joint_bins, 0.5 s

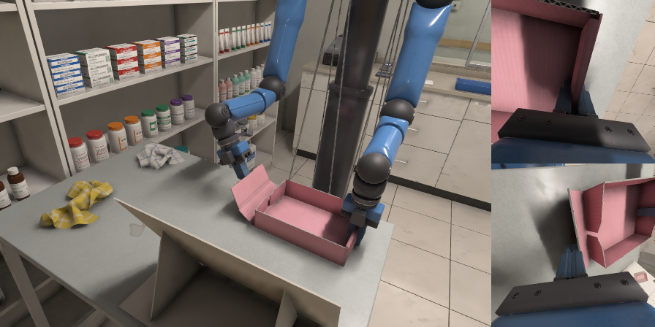R joints 5 10 85 31 -96 1, 502 -139 893, 2 51 -86, 4 86 51, 2. L joints -1 13 77 -1 -90 -2, 516 214 842, 0 1 -100, 4 100 1, 13. Torso joints 781. Base. Camera 1242 257 1439, -76 -41 -50, -50 87 4

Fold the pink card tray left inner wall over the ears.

105 129 148 98 118 155 17 128 128 128 128 128 128 0 128 128 128 128
